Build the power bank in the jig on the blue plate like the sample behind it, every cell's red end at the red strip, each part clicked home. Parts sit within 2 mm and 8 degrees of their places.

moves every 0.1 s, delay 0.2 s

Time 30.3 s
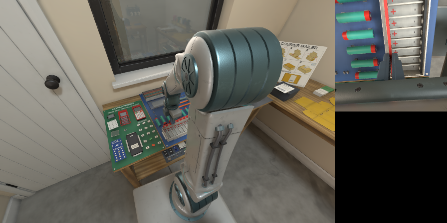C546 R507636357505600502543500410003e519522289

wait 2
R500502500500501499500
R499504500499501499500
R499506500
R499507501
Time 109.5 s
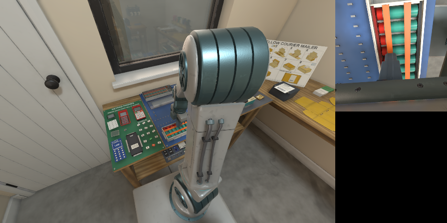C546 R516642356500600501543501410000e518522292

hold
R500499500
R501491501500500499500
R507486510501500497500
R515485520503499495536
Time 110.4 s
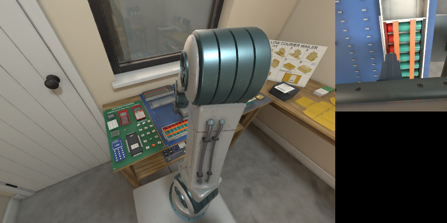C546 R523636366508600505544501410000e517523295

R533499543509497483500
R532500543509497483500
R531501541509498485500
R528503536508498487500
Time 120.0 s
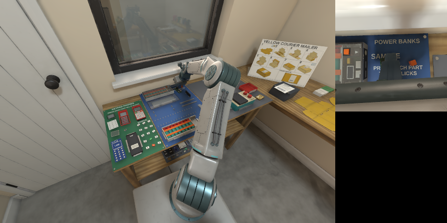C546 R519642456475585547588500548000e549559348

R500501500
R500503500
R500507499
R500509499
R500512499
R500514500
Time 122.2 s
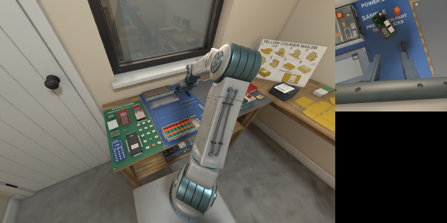C546 R534635425494589545599501513036e541536324

R523499447491533501500
R523501447491533502500
R522502447491531502500
R522503447492529503500
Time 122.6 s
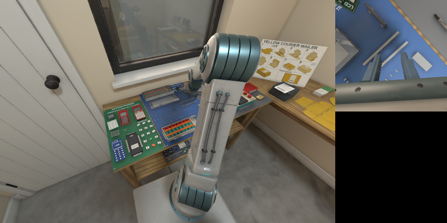C546 R543634403510594533595501467036e531528312

R520505450493526503500
R518506455495523503500
R513507469496517503500
R508508483497511502500
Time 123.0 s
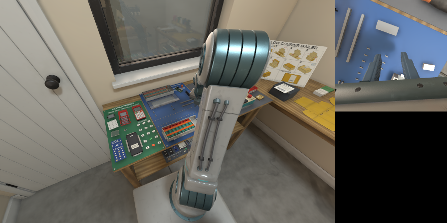C546 R551636383516597519576501435036e528525303

R504507494498505501500
R501505499
hold
R500501501500500500500
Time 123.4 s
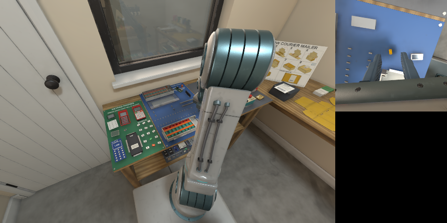C546 R554639378515598515569500427036e529525303

hold
hold
R500506501500499500484
R500512502500497500500
R501514502
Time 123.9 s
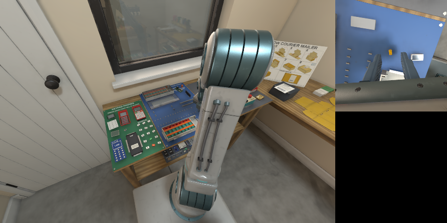C546 R554640379515598515569500427028e529525304

R501511501
R501509500
R501506501
hold
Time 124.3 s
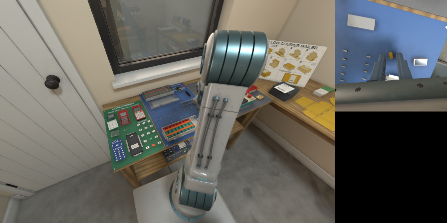C546 R554645379515598515570500429020e530527308

hold
R500500500500500500480
hold
hold
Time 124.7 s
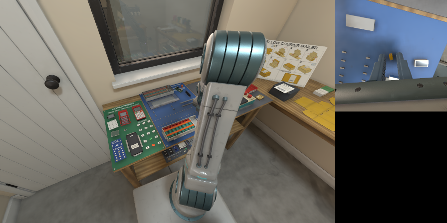C546 R554645379515598515570500429005e530527308

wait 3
R499496499
R498492500
R492487510500497500500
R486485522500492500500
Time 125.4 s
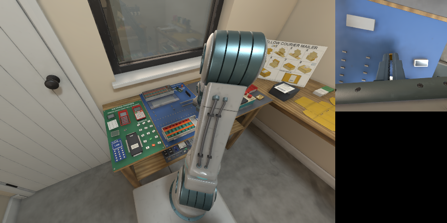C546 R554644379515598515570500429005e530526307

R480487535500486500500
R477490544500482500500
R476494550500477500500
R475496551500473500500
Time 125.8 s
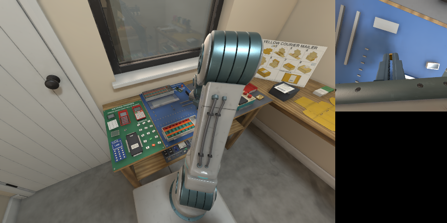C546 R546638392512598517582500442005e529528312

R475497551501470500500e511517530
R474498550501469500500e513519531
R475499550501469500500
R475500550500469500500
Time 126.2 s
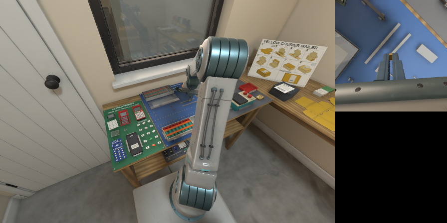C546 R536637413504598521598500480005e533535325

R475501550500470500500
R475502550501471500500
R476504547501474500500
R479505542500478500500
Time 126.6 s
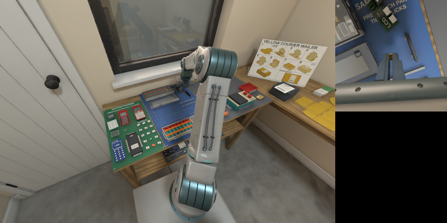C546 R525637434495598520597500524005e536547340

R485506530500484500500
R491507517501490500500
R497506507501495500500
R499504503
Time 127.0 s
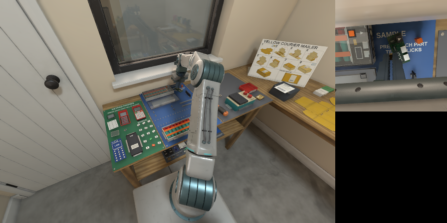C546 R519640447491598519588500547005e536560351

hold
hold
hold
R502498500500498500500
R503496501500494500500
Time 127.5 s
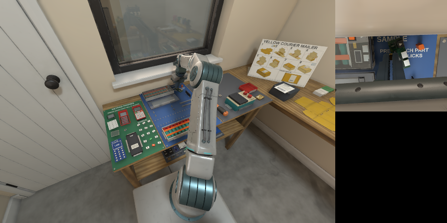C546 R519641448490598519588500548005e536561352

R504496502500489500500
R504499503500485500500
R503501503500486500500
R502502502500491500500
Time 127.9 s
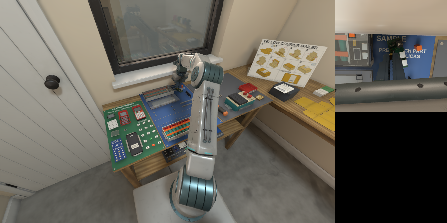C546 R520640448488598518582499557005e538562353

R500503501
R499503501500499500500
hold
R500501500
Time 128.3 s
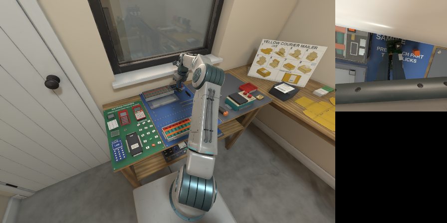C546 R520641449486598516575499566005e539564354

hold
hold
R500503500
R500506499
R500507499
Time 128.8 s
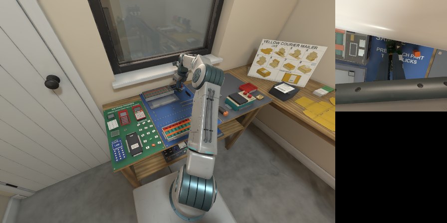C546 R520642449486598516575499566005e539565354

R500505500
R500504500
R500504500
R500507500
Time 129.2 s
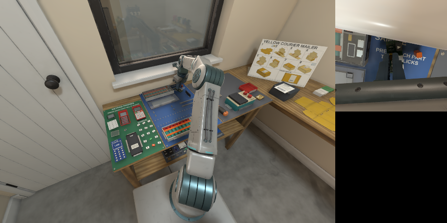C546 R520644449486598516575499566005e539565354

R500511500
R500514500
R500517500
hold
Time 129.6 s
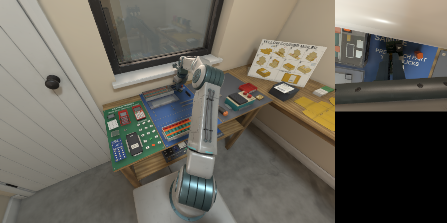C546 R520645450486598517575499566005e540565355

hold
hold
R500508500
R500502500
R500500500
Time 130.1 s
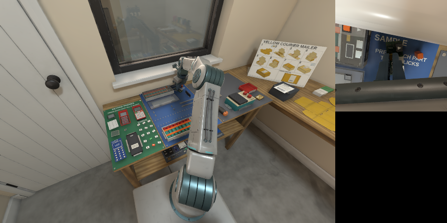C546 R520645450486597518575498566005e539565355

R500500500499500500510
R500500499500500500508
hold
R500500500
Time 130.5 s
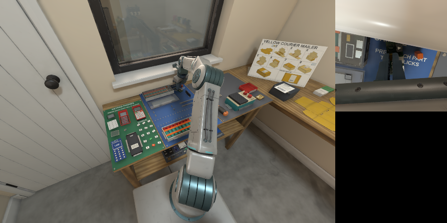C546 R520645449486598516575500566015e539565355

R500499500
R501496500
R502492497
R506486489499500500500
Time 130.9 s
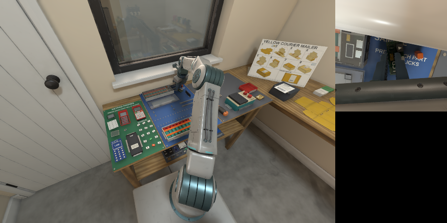C546 R520645449486598516575499566013e539565354

R511483479499500499523
R517484468499500499500
R521488459e517467467
R523491454499500499500
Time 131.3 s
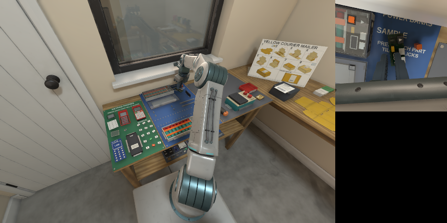C546 R524640443487598516575499566033e542557348

R523493453
R522495454498500499500
R523497454
R523498454
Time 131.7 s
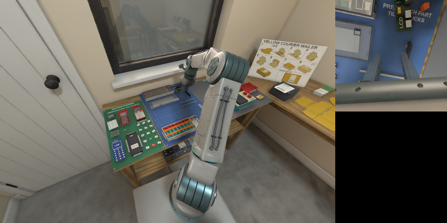C546 R533636424488598515575499566036e547543332

R523498453498500499500
R523499453
R523500454
R523500453499501499500
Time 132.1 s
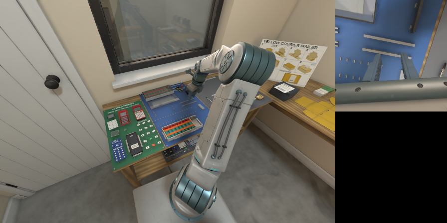C546 R542635405489599513575499566036e548534318

R522500454498501499500
R522501453497500499500
R523503454497500498500
R522504456
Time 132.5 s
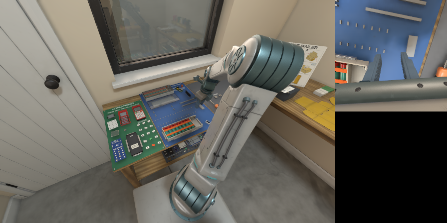C546 R552635386491599512575500566036e546528304

R519505460
R513506472
R507507485
R502507495
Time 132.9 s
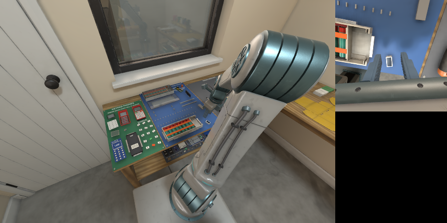C546 R560637368492599510576499566036e542525295

R501505498e506501501
hold
hold
hold
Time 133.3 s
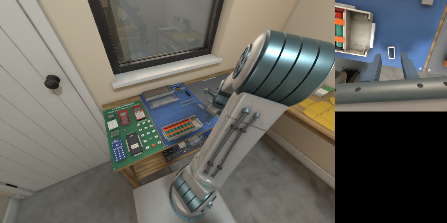C546 R561639366492599510575500566036e544525295

R499506501500501500488
R499512502500502500500
R499514502500502500500
R499512502
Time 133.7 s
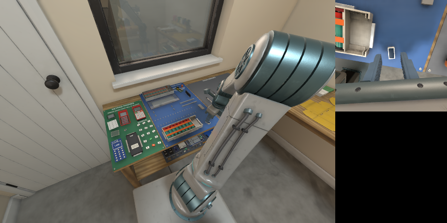C546 R561641366492599510576500565024e545526297

R499509501
R500506501
hold
hold
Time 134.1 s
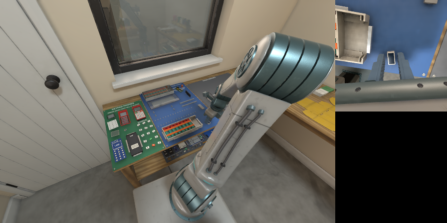C546 R561645367492599510577500564024e547527299

R500500500500500500476
hold
hold
hold
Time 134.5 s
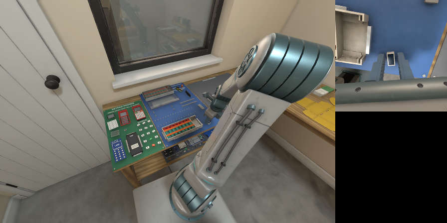C546 R561646367492599510577500564013e547527299

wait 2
R500496499
R499492501
R495487510
R490485523
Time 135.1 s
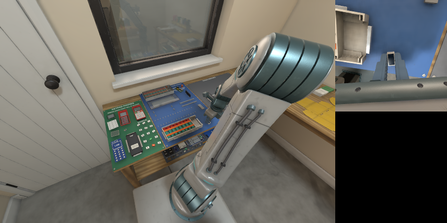C546 R561644367492599510577500564013e546526298

R484487537
R479491546500499500500
R477494550500498500500
R477496550500497500500
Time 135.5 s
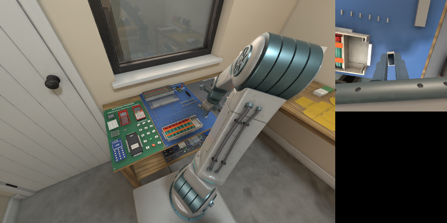C546 R555639380492599509577500564013e547528305

R477497550
R477498550
R476498550
R477499550501500500500
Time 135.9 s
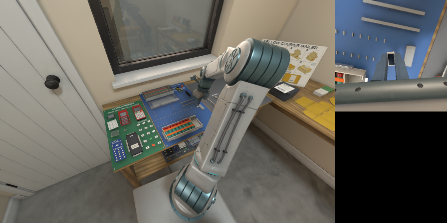C546 R545638401492599508575500566013e548535319

R477500550e498525537
R477501550
R477501550
R476502550
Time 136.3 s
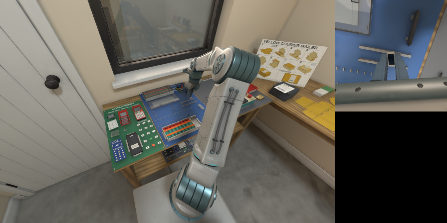C546 R536638422492599509575500566013e547546335

R477503548
R480505543
R486506530
R492507517
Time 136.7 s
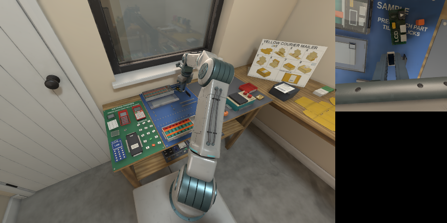C546 R526639441492599509575500567013e541560351

R497505507
R499504503
hold
hold
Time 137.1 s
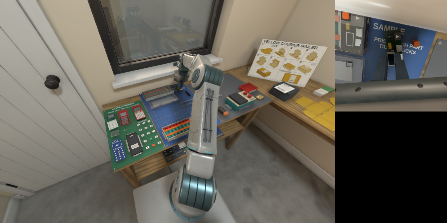C546 R524642446492599509575500566013e539565355

hold
R501504500
R502507501
R502508501500499500500
R501506500500498500500
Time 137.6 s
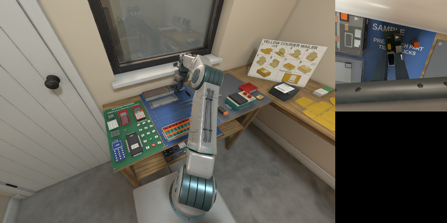C546 R524643446492599509575500566013e539566355

R500505499
R500505500
R500507500
R500510500
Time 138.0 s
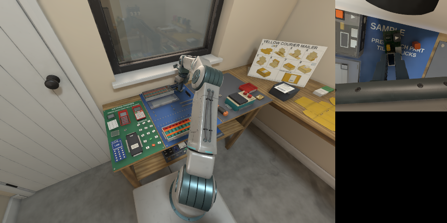C546 R525645446492599509574500568013e539567355

R500514500
R500517500
R500517500
hold
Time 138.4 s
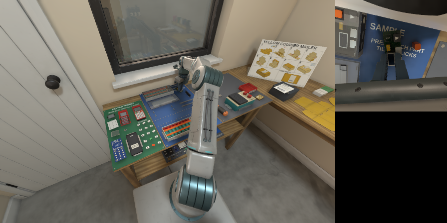C546 R525646447492599510574499568013e539567356

hold
R500509500
R500502500
R500500500
R500500500500500500510
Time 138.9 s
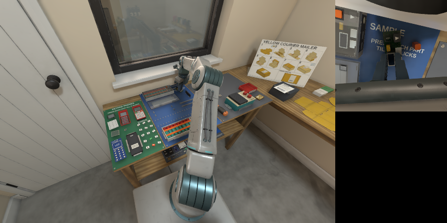C546 R525645447492599510574499568013e539567356

R500500500500500500507
hold
R500497500
R500494500
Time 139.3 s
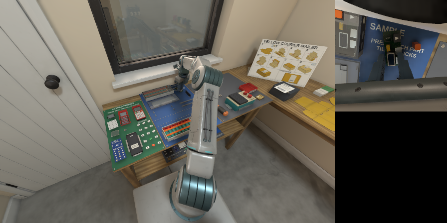C546 R525645446492599509574500568020e539567355

R498494502
R496497504
hold
hold
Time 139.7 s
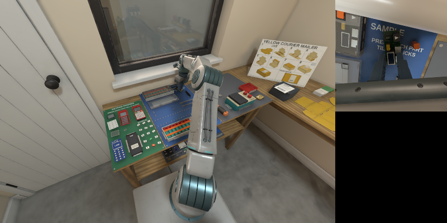C546 R524644447492599509574500568020e538567356

hold
R499500500500500500480
hold
hold
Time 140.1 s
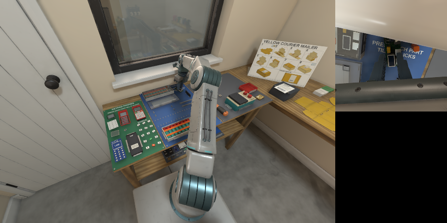C546 R524644447492599509574500568020e538567356

hold
R500501500
R500503501
R500507500
R500511500
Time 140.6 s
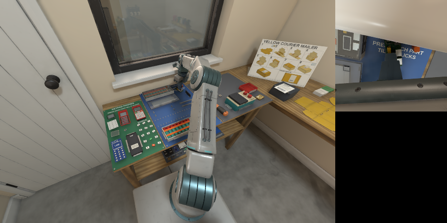C546 R523644447492599509574500568000e538568356

R500515500
R501519500
R501521499
hold
